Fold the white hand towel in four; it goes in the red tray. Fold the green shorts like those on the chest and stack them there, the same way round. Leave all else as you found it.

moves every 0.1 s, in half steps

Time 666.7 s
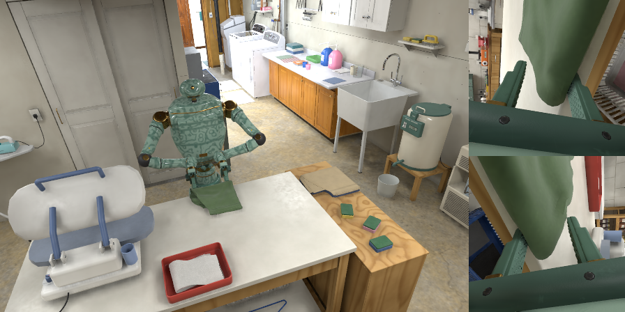C531 R412780627520539410509408462050e334737660 L463781642520539410491592538050e519735699

R500500498
R501500494 L501500496
R501502492 L501500494
R503502492 L501500492
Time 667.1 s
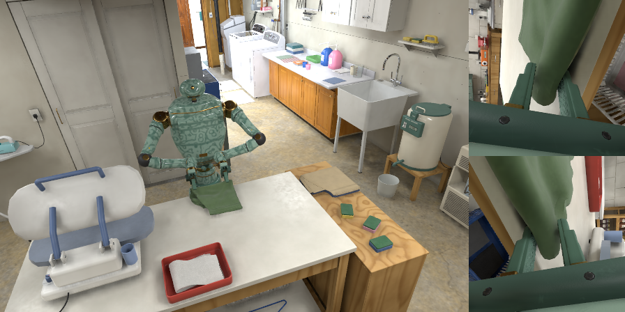C531 R412780626520539410509408462028e335737659 L463782641520539410491592538028e519735699

R503500492 L501502492500500498500
R501500494 L501502492
R501500496
hold
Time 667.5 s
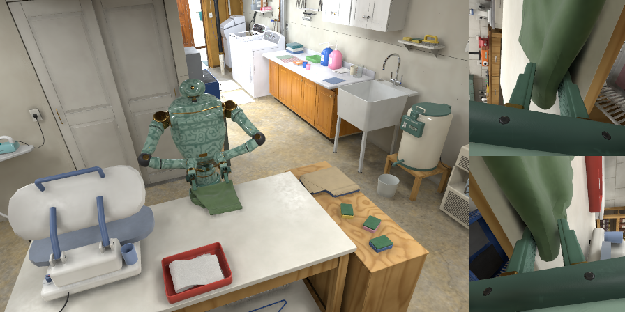C531 R413781624520539410509408462028e335736659 L463782639520539410492592538028e519734698

hold
hold
hold
R500500500498498498490 L500500500500500500490
R500502500498498498490 L502502498500500500490
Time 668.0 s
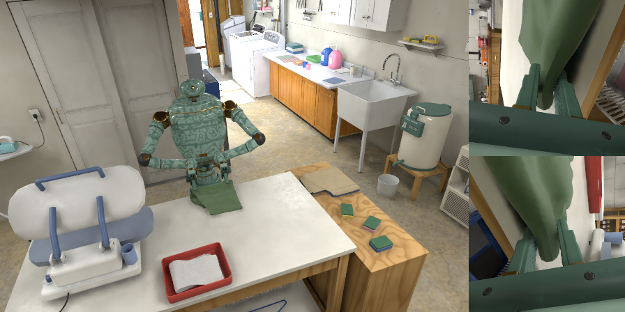C531 R413781624521539410508408462018e335736659 L463782639520539410492592538019e519734698

R500502498500500500490 L502502498500500500491
R500504498500500500491 L502502498500500502491
R500504498500500500492 L500504498500500502494
R500504498500500500493 L500504498500500500494
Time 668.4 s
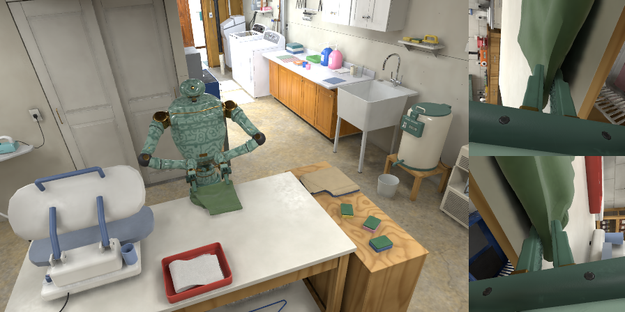C531 R413782624521539410508408462011e335736659 L463783638520539410491592538009e519734698

R500502500500500500494e505496495 L500502498500500500495
R500500500500500500494 L500502498500500500495
R500500500500500500494
R500500500500500500494
hold
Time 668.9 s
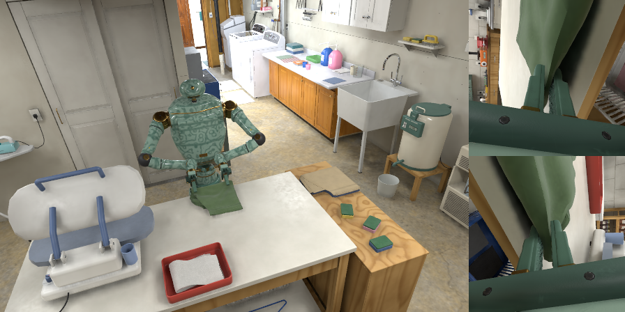C531 R413782623521539410508408462011e335736658 L463784638520539410492592538008e519734698

hold
hold
hold
hold
R500488498502500500500 L502488500502498500500
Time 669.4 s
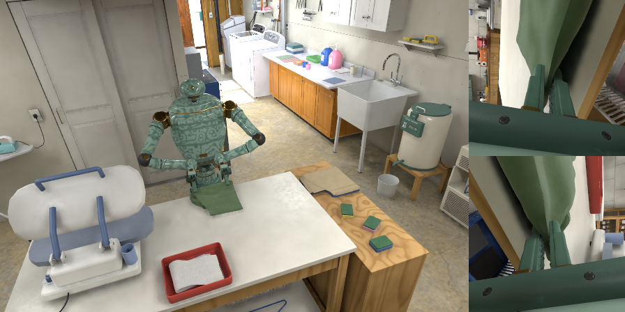C531 R413782623521539410508408462008e335736658 L463784638520539410492592538008e519734698

R501476496504500501500 L502476498506500501500e507480495
R501462492508500501500 L501462494508500503500e509468491
R501454490510502503500 L501452492508500503500e511466492
R502448488510502503500 L501448490510500501500
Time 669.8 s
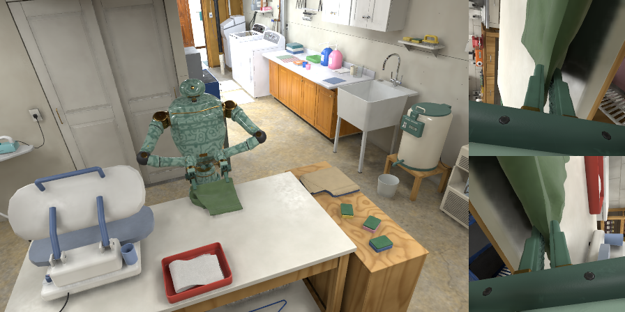C531 R413775622520543412509410458008e334731657 L463776637519544412490590542008e521729697

R502448488510500503500 L504448488510500501500
R502448488510500503500 L504448488510498501500
R502450488510500503500 L504448488510498501500
R502448484510502501500e500460486 L504448486512500504500e508458489
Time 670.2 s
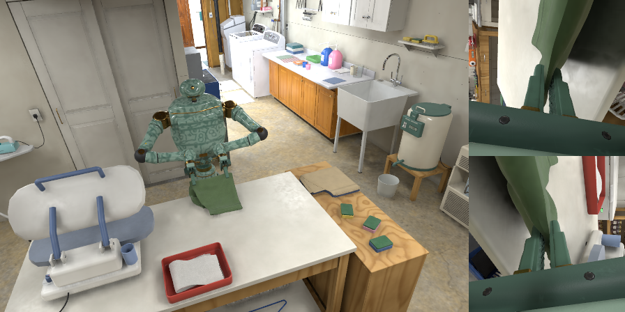C531 R414765620519549415511413452008e333725654 L464767634519550415489587548008e523722695

R503448482512502502500 L504448484512500504500
R505450482512500504500 L505450482510500501500
R503452482510500503500 L505450482510500501500
R503450480510500503500 L505450482512500502500
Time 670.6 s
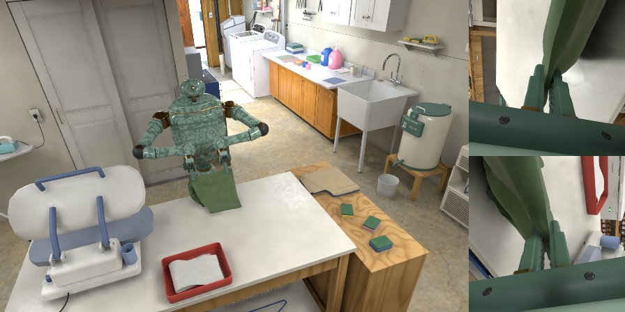C531 R415754616518557420513418444008e333716651 L465755630518557420487582556008e525714693

R503450478512500502500 L505450482512500504500
R505450480512500502500 L505450482512500504500
R503452480510502503500 L505450482512498502500
R503450482510502503500 L505450482512498502500
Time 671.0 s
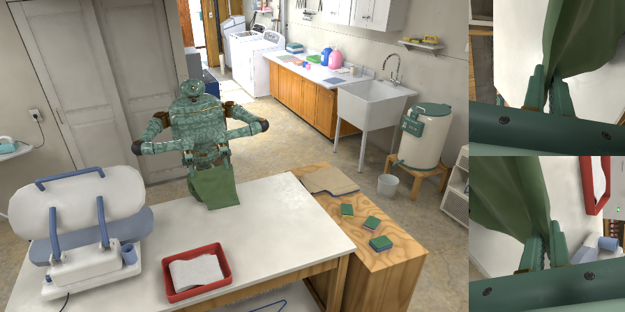C531 R416743611517564425514423437008e334709650 L466745626517565426486576563008e525706692

R503448482512500504500 L504450484512500504500
R502448484512500502500 L504448486512500504500
R502450486512500502500 L504448488512500502500e495456495
R502448488512500504500 L504446488512500502500e493456495
